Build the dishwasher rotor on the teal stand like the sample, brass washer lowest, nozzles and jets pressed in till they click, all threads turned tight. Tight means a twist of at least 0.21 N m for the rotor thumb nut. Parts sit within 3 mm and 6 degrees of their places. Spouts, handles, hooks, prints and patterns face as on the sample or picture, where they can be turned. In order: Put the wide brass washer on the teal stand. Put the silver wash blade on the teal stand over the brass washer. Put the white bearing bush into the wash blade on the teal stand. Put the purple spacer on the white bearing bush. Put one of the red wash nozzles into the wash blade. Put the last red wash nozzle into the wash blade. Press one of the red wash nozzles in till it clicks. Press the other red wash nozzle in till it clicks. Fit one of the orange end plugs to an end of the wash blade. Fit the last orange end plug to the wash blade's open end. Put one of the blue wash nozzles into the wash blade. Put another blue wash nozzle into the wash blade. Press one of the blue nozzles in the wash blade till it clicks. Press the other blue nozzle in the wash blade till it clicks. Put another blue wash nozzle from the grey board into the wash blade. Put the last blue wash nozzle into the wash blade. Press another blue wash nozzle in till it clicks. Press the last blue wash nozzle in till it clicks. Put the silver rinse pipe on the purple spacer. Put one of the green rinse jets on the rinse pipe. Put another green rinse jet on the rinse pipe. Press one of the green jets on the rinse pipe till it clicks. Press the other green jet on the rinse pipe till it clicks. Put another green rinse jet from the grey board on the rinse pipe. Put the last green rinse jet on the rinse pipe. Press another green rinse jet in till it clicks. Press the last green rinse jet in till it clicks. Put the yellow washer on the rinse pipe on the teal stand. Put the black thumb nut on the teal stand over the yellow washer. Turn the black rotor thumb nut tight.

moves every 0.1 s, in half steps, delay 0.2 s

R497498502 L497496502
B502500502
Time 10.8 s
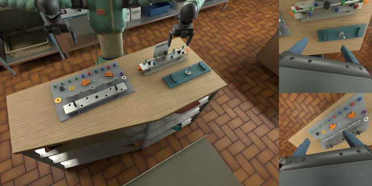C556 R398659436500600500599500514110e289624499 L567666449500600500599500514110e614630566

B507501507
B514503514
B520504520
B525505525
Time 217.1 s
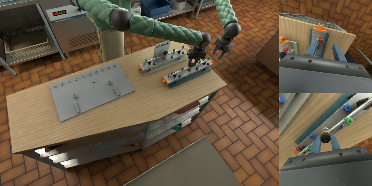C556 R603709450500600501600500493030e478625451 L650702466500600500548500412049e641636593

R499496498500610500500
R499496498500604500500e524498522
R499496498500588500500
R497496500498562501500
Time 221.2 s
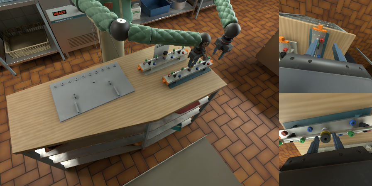C556 R603709450500600500421500438043e476639447 L650702466500600500548500412049e641636593

R497498502500440500500
R497496502499468498500
R497498502500488500500
hold
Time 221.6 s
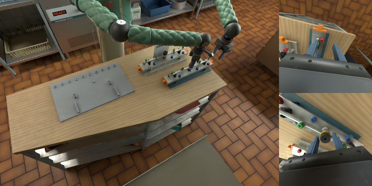C556 R603709450500600500471500404043e476640447 L650702466500600500548500412049e641634593

R498496501500500500460
R496496501500500500460
R496496501500500500460
R496496501500500500469
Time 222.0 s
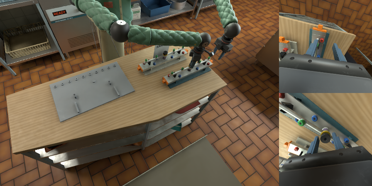C556 R603709450500600500477500403043e476641447 L650702466500600500548500412049e641635593

R496496501500508500500
R496496501500544500500e519506516
R496496501500584500500
R496496501500604500500e519504516
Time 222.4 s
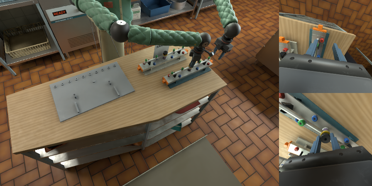C556 R603709450500600500475500403030e476641447 L650702466500600500548500412049e641635593

R497496502500606500500
R497496502500608500500e519506516
R497496502500610500500
R497496502500610500500e519504516
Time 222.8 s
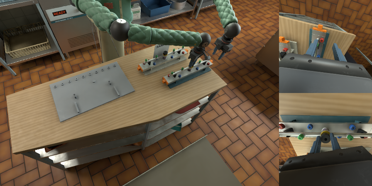C556 R603710450500600500420500440030e476639447 L650702466500600500548500412049e641636593

R497496502500606500500
R500496503500606500500e517502517
R500496503500606500500
R500496503500606500500e520502517
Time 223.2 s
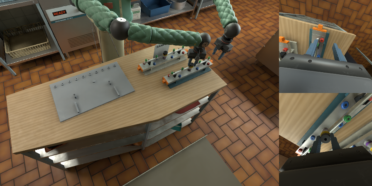C556 R603710449500600500401500516030e476637448 L650702466500600500548500412049e641636593

R500496503500608500500
R501496502500606500500e517504517
R501496502500608500500
R501496502499606498500e519504516
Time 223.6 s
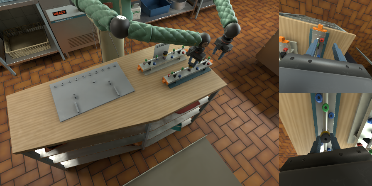C556 R602710450500600500441500581030e476634448 L650702466500600500548500412049e641635593

R503496500499606498500e520502517
R502496499499608498500
R502496499499610498500e517498517
R502496499499606498500
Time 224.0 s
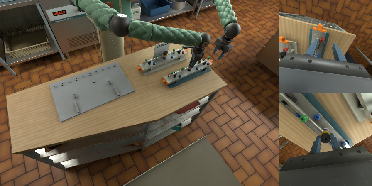C556 R602710450499600500516500599030e477632449 L650702466500600500548500412049e641636593

R502496499499608498500e520498517
R502496499499606498500
R500496497499606498500e519502516
R500496497499608498500e523500518
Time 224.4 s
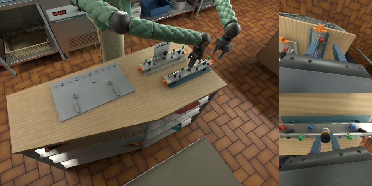C556 R602710450500600501582500558030e477629450 L650702466500600500548500412049e641636593

R500496497499606498500
R500496497497610500500e521494522
R499496498497608500500
R499496498500606500500e523498521
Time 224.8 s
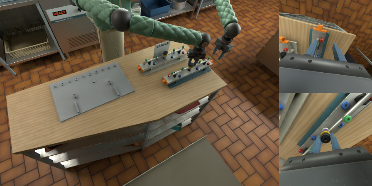C556 R603710450500600501599500483030e478625451 L650702466500600500548500412049e641636593

R498496497500602500500
R498496497500584500500e523500521
R496496498500562500500
R496496498500534500500
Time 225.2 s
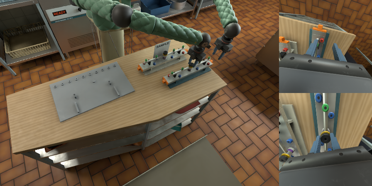C556 R603710450500600500558500419030e479620453 L650702466500600500548500412049e641636593

hold
hold
R497496500500500500513
hold
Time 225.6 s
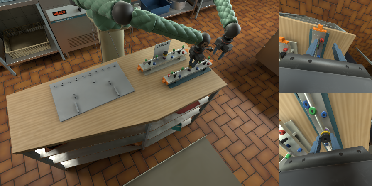C556 R603710450500600500532500405030e480618454 L650702466500600500548500412049e641635593

hold
hold
R497496502500492500500
R497496502498454501500
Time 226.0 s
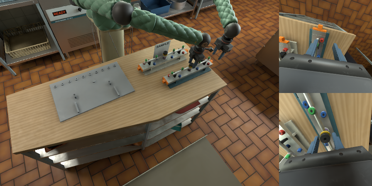C556 R603710450500600500531500405043e480618454 L650702466500600500548500412049e641635593

R496496501498416501500e514542502
R496498501500398500500
R497496500499394498500e509542499
R496498501500394500500
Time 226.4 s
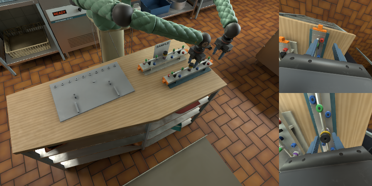C556 R603710450500600500560500420043e479620453 L650702466500600500548500412049e641636593

R497496502500394500500e514536505
R497498502500394500500
R498496501500394500500e515538507
R498498501500392500500
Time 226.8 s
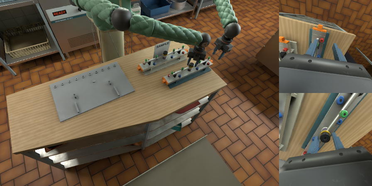C556 R603710450500600500599500486043e478625451 L650702466500600500548500412049e641635593

R497496502500394500500e515536507
R496496501500392500500
R497496502500392500500e514530509
R497498502499394498500
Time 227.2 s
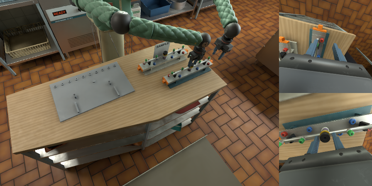C556 R603710450500600500580500560043e477629450 L650702466500600500548500412049e641636593

R498496501499394498500e517528510
R497496500500394500500
R496496501498396501500e518528511
R496498501498394501500
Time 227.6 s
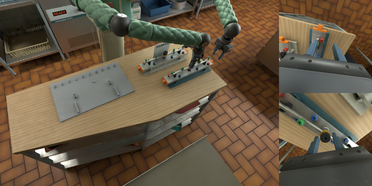C556 R603710450501600500513500599043e476632449 L650702466500600500548500412049e641636593

R498496501500392500500e517528513
R497496502500394500500
R497496502499392498500e514524509
R496498501499394498500
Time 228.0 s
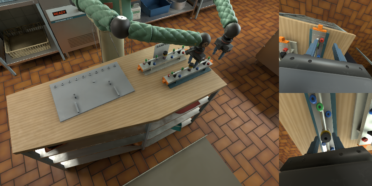C556 R603710450500600500439500579043e476635448 L650702466500600500548500412049e641636593

R497496500500394500500e517524513
R497498502500392500500
R500496503500392500500e518524514
R497498502500396500500
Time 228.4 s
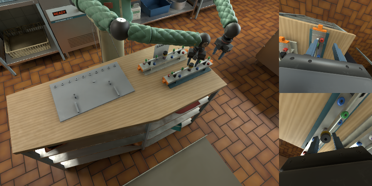C556 R603710449500600500401500513043e476637447 L650702466500600500548500412049e641635593

R497496502499394498500e519516513
R496498501499394498500
R498494501500398500500
R497494502500414500500e517520513
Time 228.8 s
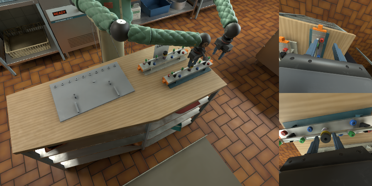C556 R603710450500600500422500438043e476639447 L650702466500600500548500412049e641636593

R497498502500438500500
R497496500499466498500
hold
hold
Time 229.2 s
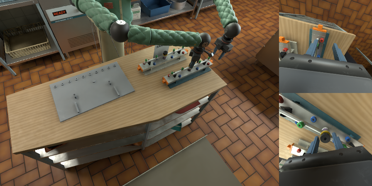C556 R603710450500600500473500404043e475640447 L650702466500600500548500412049e641635593

R497496502500502500460
R497496502500500500460
R497496502500500500460
R496496501500500500468
